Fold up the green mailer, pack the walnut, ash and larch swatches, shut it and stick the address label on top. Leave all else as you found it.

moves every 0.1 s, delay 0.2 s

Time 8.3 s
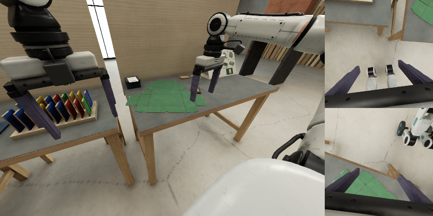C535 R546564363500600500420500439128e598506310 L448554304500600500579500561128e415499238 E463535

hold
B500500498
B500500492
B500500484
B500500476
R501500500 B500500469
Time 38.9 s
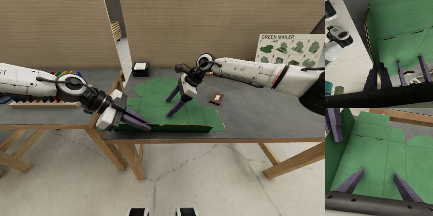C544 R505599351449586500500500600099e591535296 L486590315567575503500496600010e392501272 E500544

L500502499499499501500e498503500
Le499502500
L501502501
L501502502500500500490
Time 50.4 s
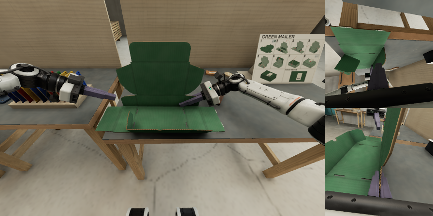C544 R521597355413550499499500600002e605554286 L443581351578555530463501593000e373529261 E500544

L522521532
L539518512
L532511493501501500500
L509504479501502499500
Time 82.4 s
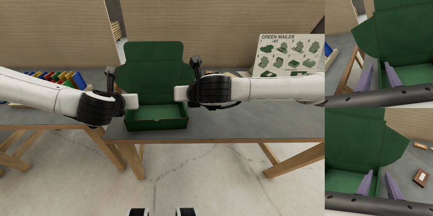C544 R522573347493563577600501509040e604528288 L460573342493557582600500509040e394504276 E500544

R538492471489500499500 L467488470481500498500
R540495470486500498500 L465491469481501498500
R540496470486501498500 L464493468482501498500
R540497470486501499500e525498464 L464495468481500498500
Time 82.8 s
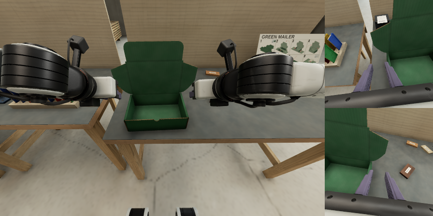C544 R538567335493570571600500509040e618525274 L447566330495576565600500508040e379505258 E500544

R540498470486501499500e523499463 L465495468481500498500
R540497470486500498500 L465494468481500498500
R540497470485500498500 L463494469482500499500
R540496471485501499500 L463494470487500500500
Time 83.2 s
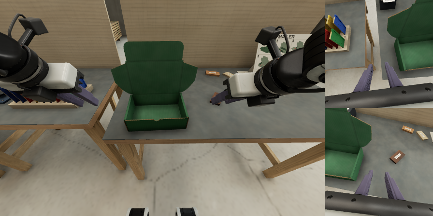C544 R555565322496583556600500508040e629525259 L432563315498590543600499507040e370512245 E500544

R541495472486501499500 L466494472494500500500
R541492473486500498500 L478496482
R537490477487500498500
R523493487492501499500 L499501500
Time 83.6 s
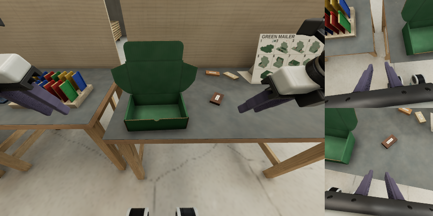C544 R573562310498592538600499508040e634528246 L417560303500596529600498507040e365521236 E500544

R508498495
R501500499499500500500
hold
hold
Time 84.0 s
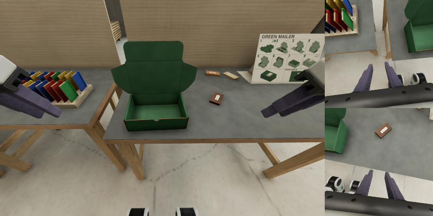C544 R581560305499596529600499508040e635529244 L417560302499596529600499507040e365521236 E500544

hold
R500497500e500495500 L500497500e500494499
R500492500e500489500 L500491500e501489499
R500486500e500484500 L500486500e500484499
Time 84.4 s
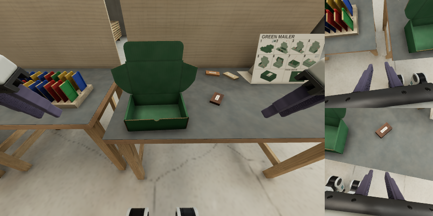C544 R581560305499596529600499508040e635528244 L416560302499596528600499507040e365520236 E500544

R500481500e500480501 L500481500e500480500
R500476500e500476501 L500476500e500476500
R500473500e499474502 L499473500e501475501
R500472500e499474502 L499472500e501475501
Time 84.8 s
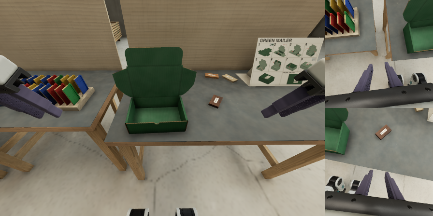C544 R581560305499596529600499508040e635528244 L417560302499596529600499507040e365519235 E500544

R500474500e499476502 L500474500e501475501
R500477500e500477501 L501477500e501476500
R500479500e500478500 L500479500e500478500
R500478500e500477500 L500478500e500478501
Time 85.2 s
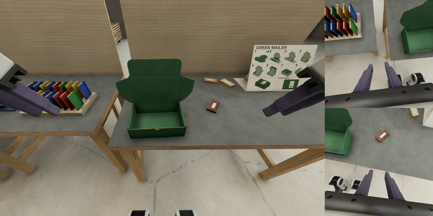C544 R581558305499596529600499508040e635527244 L416558302499596528600499507040e365519236 E500544

R500478500e500477500 L500478500e500478501
R500478500e500477500 L500477500e500477500
R500478500e500477500 L500478500e500477500
R500477500e500477501 L500477500e500477500
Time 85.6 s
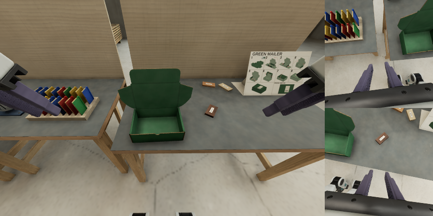C544 R581559305499596529600499508040e635527244 L416558302499596529600499507040e365519236 E500544

R500477500e500477501 L500478500e500477500
R500478500e500477500 L500478500e500477500
R500480500e500478499 L500480500e500478500
R500485500e501480498 L500485500e499481500
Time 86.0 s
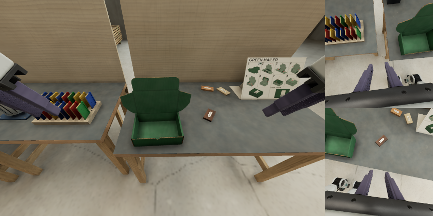C544 R581559305499596529600499508040e635527244 L416558302499596528600499507040e365519236 E500544

R500491500e500487498 L500491500e500488500
hold
hold
hold
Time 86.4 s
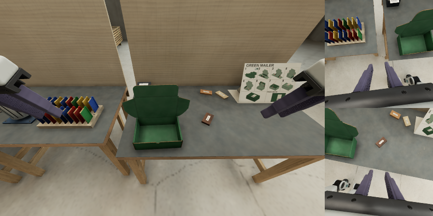C544 R581561305499596529600499508040e635529244 L416560303499596529600499507040e365521235 E500544

hold
R500502503500499500540
R500518515500496500540
R499534528499492500540
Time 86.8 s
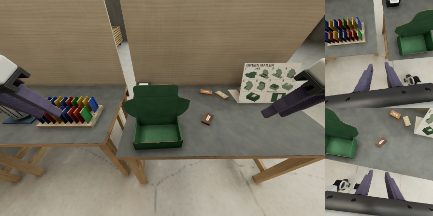C544 R581561306499596529600499509040e635529244 L416560303499596529600499507040e365520235 E500544

R501540536499488500540
R502539539500485501540
R503537540501484501540
R505535541501484501540
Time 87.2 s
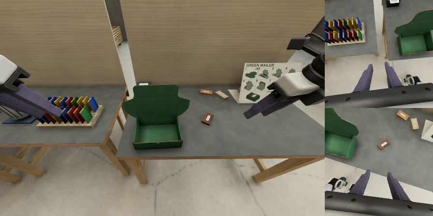C544 R581576320494596526597500525078e634532248 L416560302499596529600499507040e365521235 E500544

R506533542501485501531
R506532543501485501500e491503522
R506533542502484501500
R506532542502485500500
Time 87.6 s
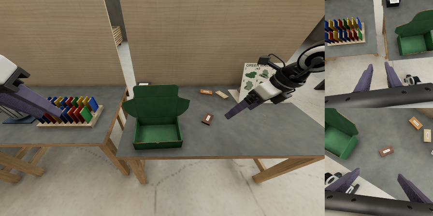C544 R583591337486596524589501546128e631534257 L416560302499596529600499507040e365521235 E500544

R504534541502485501500
R502536540503485501500
R501539537503485501500
R498541534503485501500
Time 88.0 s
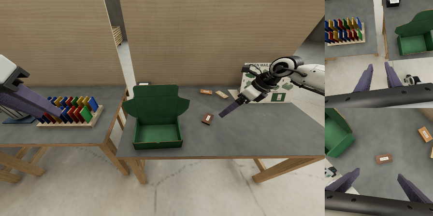C544 R585606355479595522576502566128e624539269 L416560302499596529600499507040e365520235 E500544

R493545528503485501500
R491544521503486501500
R494528512502491500500
R498510505
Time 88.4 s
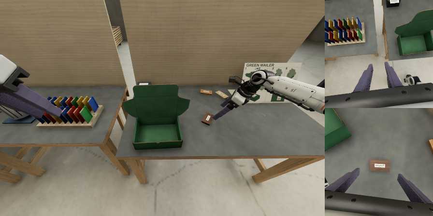C544 R583625367473594519559501581128e613548281 L416560302499596529600499507040e365520235 E500544

R499500501501500500500
R500499500
R500502501
R495516504
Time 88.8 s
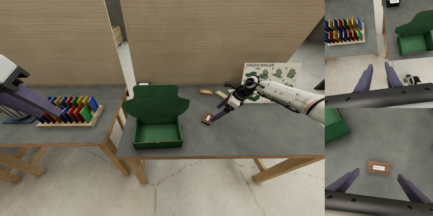C544 R582627368472594519557500582128e611549282 L416560302499596529600499507040e365520235 E500544

R490530507
R488535507
R490530507
R494520505
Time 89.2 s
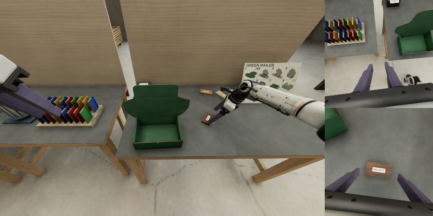C544 R579638370472594519557500582128e606555285 L416560302499596529600499507040e365520235 E500544

R497511502
hold
R500501500
hold
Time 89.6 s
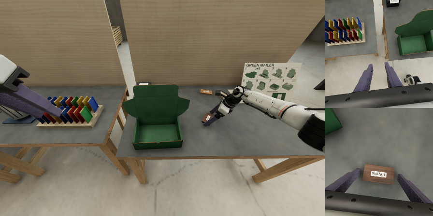C544 R577644371472594519557500582128e602558287 L416560302499596529600499507040e365520235 E500544

R500500500500500500460
R500500500500500500460
R500500500500500500460
hold
R500500500500500500475
